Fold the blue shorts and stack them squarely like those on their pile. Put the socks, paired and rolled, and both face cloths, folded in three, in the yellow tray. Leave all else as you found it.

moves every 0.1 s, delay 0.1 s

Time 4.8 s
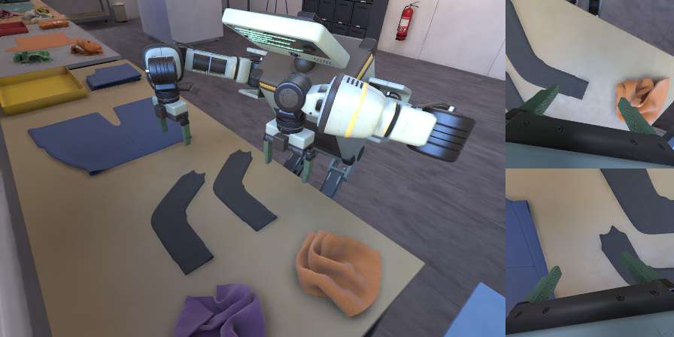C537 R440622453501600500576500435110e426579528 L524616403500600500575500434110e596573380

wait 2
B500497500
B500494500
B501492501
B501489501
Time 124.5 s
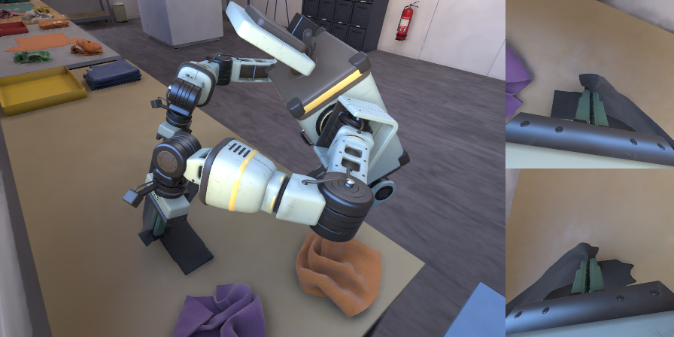C537 R435629432462592493525518595004e470585511 L447629361465593493441483579004e540589344

R504517502501500496500 L502517502501500497500
R504517502501500496500 L502516502501500497500
R506515503501500496500 L505515502501500496500
R508514503501500495500 L507514502501500495500e499498501
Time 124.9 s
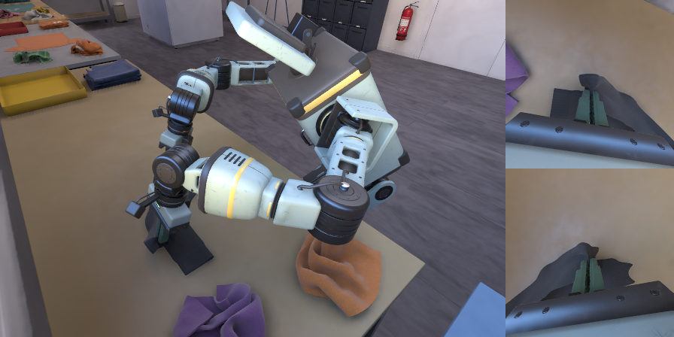C537 R437636433467594495526515596004e469590512 L449636362470595495440485579004e539591344

R510514503501500494500 L509514502501500495500e500499500
R511514502501500494500 L511513502501500495500
R512513501501500494500 L513513502501500495500
R512512501501500494500 L513512502500500495500
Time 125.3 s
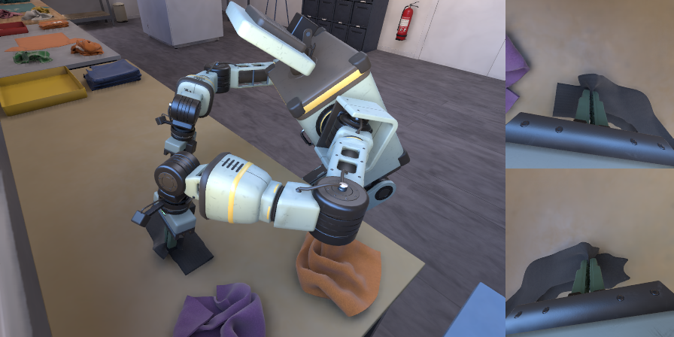C537 R442642434475597496527511596004e468593513 L453642363477597496439489579004e539591344

R512512502501500494500 L512512502500500494500
R510510502501500495500 L510510502501500495500
R509509502500500495500 L509508501501500495500
R508507501500500496500 L509508501501500496500
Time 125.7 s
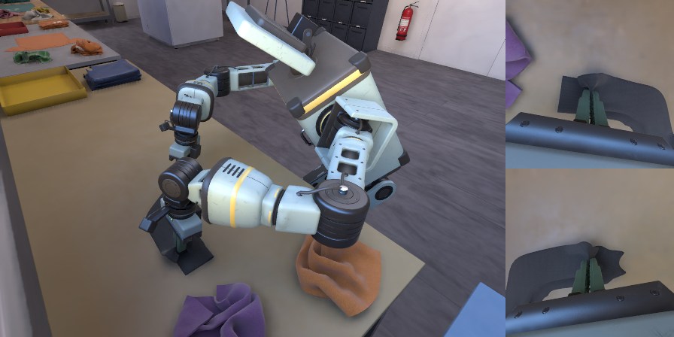C537 R446647435483599497527507596004e468597513 L458647364485599497439493579004e540593344

R507507501501500496500 L507507501501500496500
R507507501501500496500e500501499 L507507501501500496500
R506506501501500496500 L506506501501500496500
R506504501501500496500 L506506501501500496500
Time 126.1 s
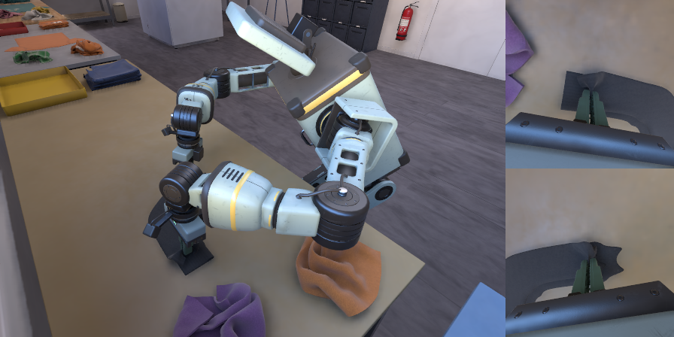C537 R450650435489599498528505596004e468599513 L461650365491600499438496579004e540594344

R506504501500500496500 L505504501500500496500
R504504501500500496500 L504503501500500496500
R502502501 L502502501
L501501500
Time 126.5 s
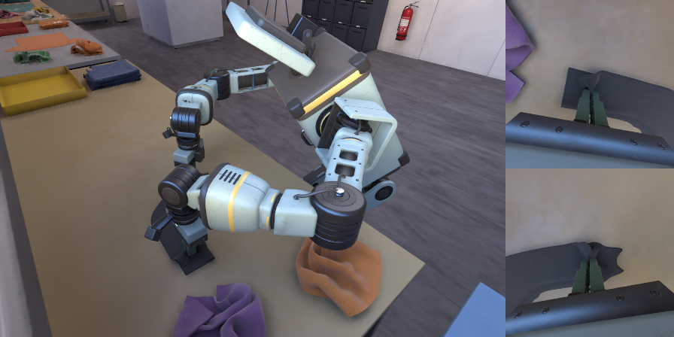C537 R452651436495600499528503596004e468600513 L463651365496600499438498579004e539594344

hold
hold
R502501500501500498500 L502501501500500499500
R504501501501500497500 L503501502501500498500
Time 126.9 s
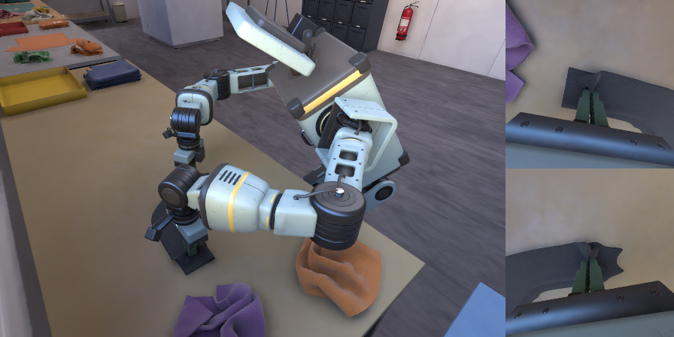C537 R452651436495600499528502596004e468600513 L463652365497600499438499579004e539594344

R505501501501500497500 L504501502501500497500
R505501501500500497500 L504501502
R503501500500500498500
L501501500500500499500
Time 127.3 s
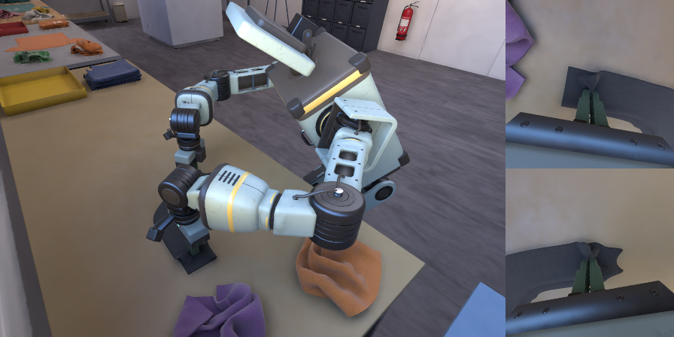C537 R454652436500600500528500596004e468601512 L465652366500600500438500579004e539594344

hold
L500500500
R500500500500500500506 L500500499500500500506
R501500501 L501500498
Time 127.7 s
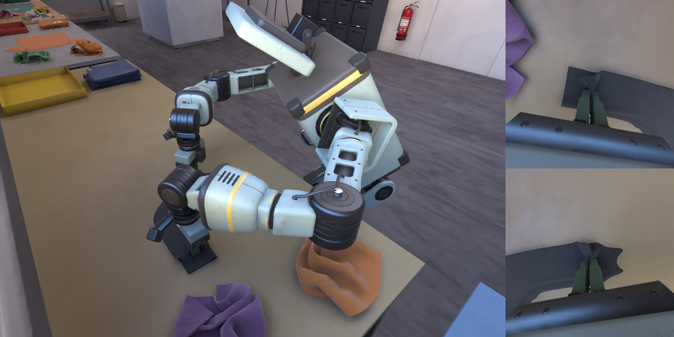C537 R454652436500600500528500596004e468601512 L465652366501600500438500579004e539594344

R501500503500500500510 L502500497500500500514
R501500505 L503500497
R502500506500500500510 L503500496500500500509
R502500506 L504500495
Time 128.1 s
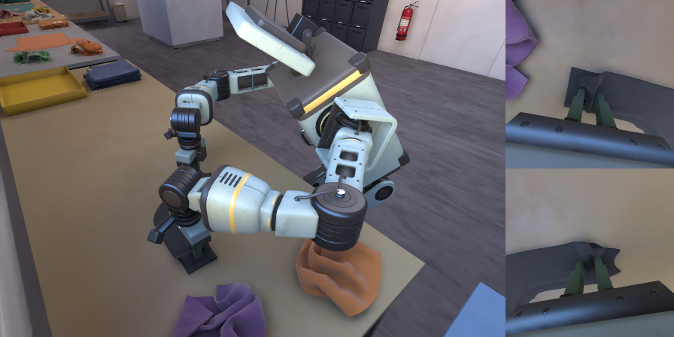C537 R454652437500600500528500596020e467601514 L466652365500600500438500579020e540595344

R502500506500500500510 L504500495500500500510
R502500506 L504500495
R502500506500500500510 L504500495500500500510
R501500505 L503500496
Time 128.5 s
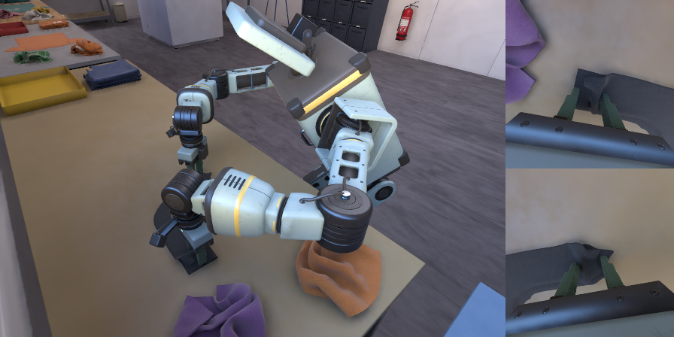C537 R455652440500600500528500596047e466602517 L468652362500600500438500579046e542595343

R501500504 L502499497
R501496503 L502496497
R501492502500500499504 L502491498500500500504
R500487501 L502487499e502494499
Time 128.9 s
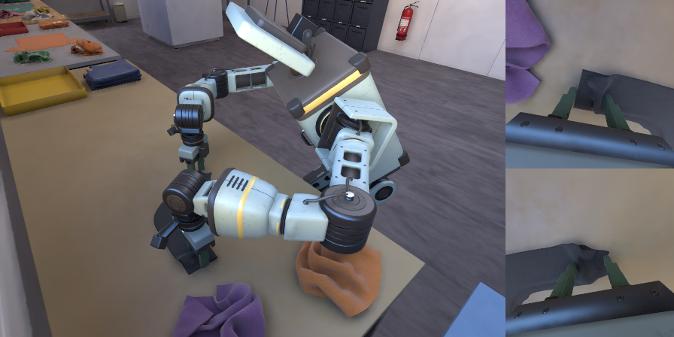C537 R456651442500600500528500596054e465602519 L469651361500600500438500579054e543595343

R500484502 L501484500e501493501
R500482506 L500483503e500494501
R499481512 L500482507e499495501
R497478518 L500480512e497492502
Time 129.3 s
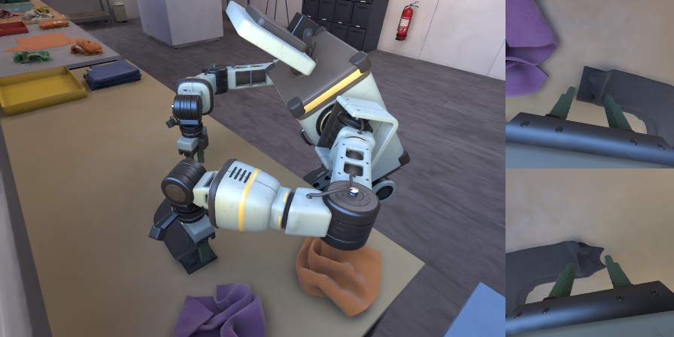C537 R456645443500600500528500596054e465598520 L469645361500600500438500579054e544592343

R496477523 L501480515
R496477525 L501481517
R496479525 L501482517
R496481522 L500484515
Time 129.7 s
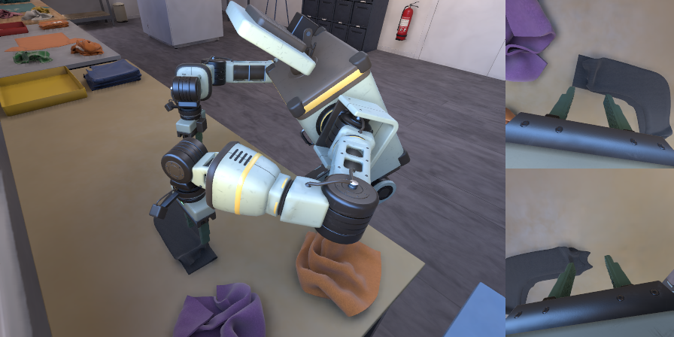C537 R454634454500600500528500596054e463594528 L470635368500600500438500579054e542589344

R497485517 L500488512
R499492509 L500493507
hold
R500500500
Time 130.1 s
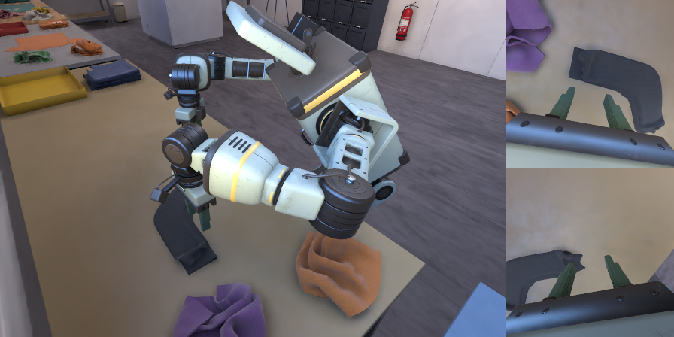C537 R453629460500600500528500596054e462591535 L470631372500600500438500578054e540587345

hold
R500500501e500496501 L500501501500501500500
R500500507e500491508 L499501507499505500500
R500498514e500488516 L497500514499510500500
R500497521e500490523 L494500520499511500500
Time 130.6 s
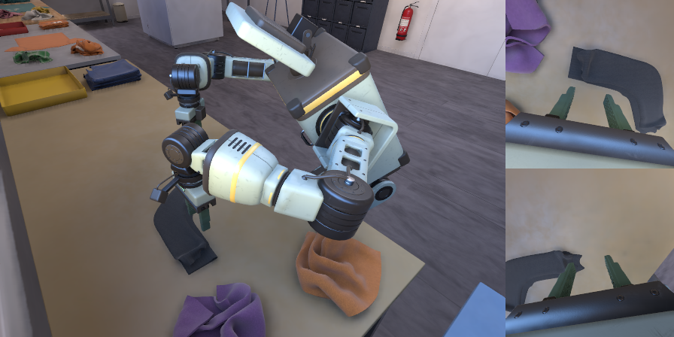C537 R453629461501600500528500596054e462589536 L469631373500600500441501580054e540588345

R500499525 L493501523499511499497
R500498528 L492501526499512499500
R500498531 L492502529499512499500
R500497533 L492500531499511500500
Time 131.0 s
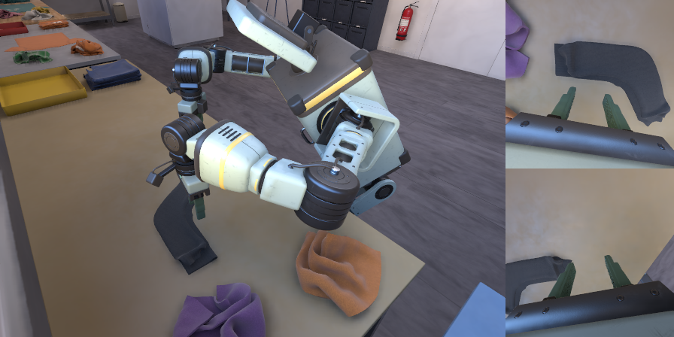C537 R453628471500600500528500596054e462587547 L466631383501600498456502590051e533585348

R500497535 L492500532499511500500
R500497536 L492501532499511500500
R500497537e507498536 L493501532499511500497
R500497536 L494501530499512500500e481495515
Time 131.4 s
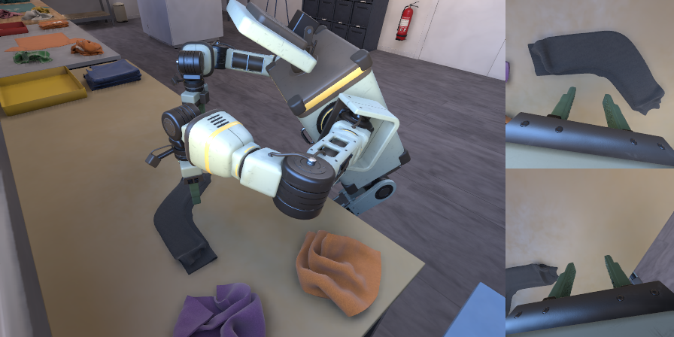C537 R453626486500600500528500596054e463589561 L463632397501600496472504596051e524583353

R501496535e509496532 L495501528499511499500
R501495534e512494531 L495501527499510500500
R500497533 L497504527499510500500
R500498529 L498505527499509500500
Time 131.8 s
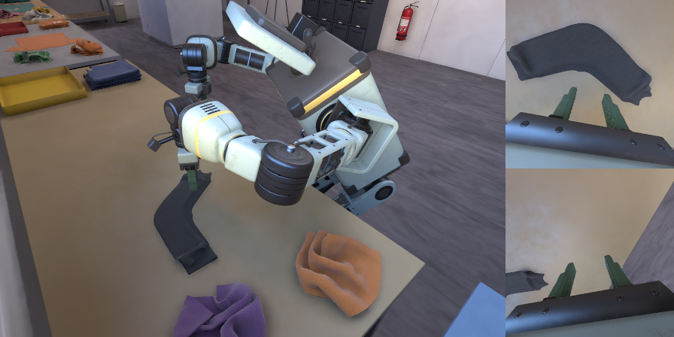C537 R453625500500600500528500596054e467587576 L461632408501600494486506599048e515582360

R500498525 L498506527498509500500
R500498521 L498507528498509500500
R500499517 L499508528499509500497
R500499510 L499509527499509501497
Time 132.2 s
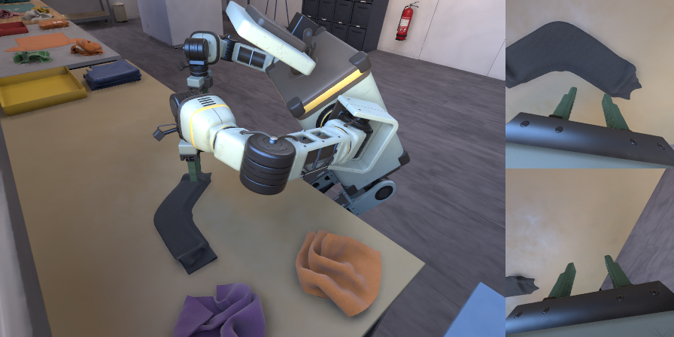C537 R452624513501600500528500596054e472588586 L460635422500600491502509600048e508581367

L500509527498509501500
L500508526498509500500
L500508524499508500500
L500508521499508500500
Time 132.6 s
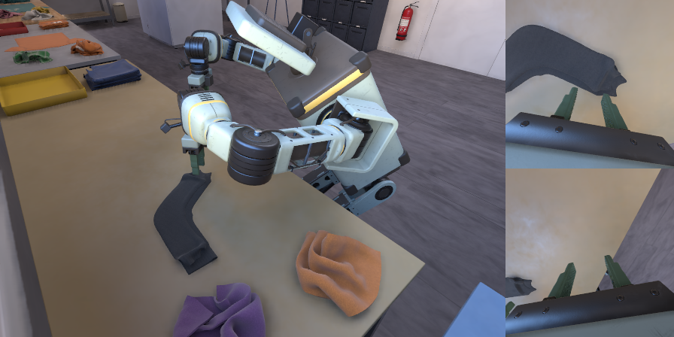C537 R452623516501600500528500596054e473588588 L459639434498599489516511598045e501582374

R500500500500500501500 L500507519498509500500e491497515
L500506517498509500500e492498514
L500504514499508501500
L500503507499505500500
